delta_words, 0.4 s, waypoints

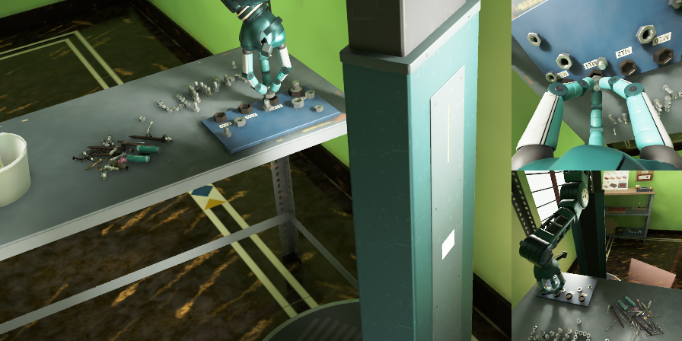R -72 813 1601, 0 100 0, -91 0 41, 10, tips 0 -13 153, 12 7 153, -12 7 152. Base. Camera 1566, -6 54 84, 99 12 0

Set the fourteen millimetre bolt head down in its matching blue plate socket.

R down 2 cw 1 close 10t500503499i496497498m505497498 B500500500
